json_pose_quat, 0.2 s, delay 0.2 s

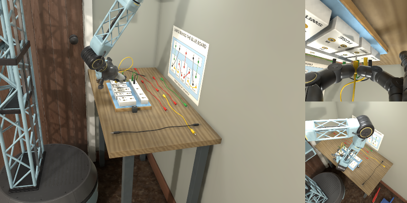R 415 -31 83, 45 62 -64, -82 57 -2, 3, tips 0 -15 159, 30 98 175, 0 11 160, -30 108 170. Camera 265 -1342 616, 24 86 -44, 97 -23 8
{"arm": {"position": [0.415, -0.031, 0.083], "rotation": [0.381, -0.423, 0.801, 0.187], "gripper": 0.003, "thumb": [0.000, -0.015, 0.159], "index": [0.030, 0.098, 0.175], "middle": [0.000, 0.011, 0.160], "ring": [-0.030, 0.108, 0.170]}}

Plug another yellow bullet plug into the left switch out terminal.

{"arm": {"position": [0.415, -0.030, 0.083], "rotation": [0.381, -0.423, 0.801, 0.186], "gripper": 0.000, "thumb": [0.000, 0.000, 0.148], "middle": [0.000, -0.012, 0.144]}}
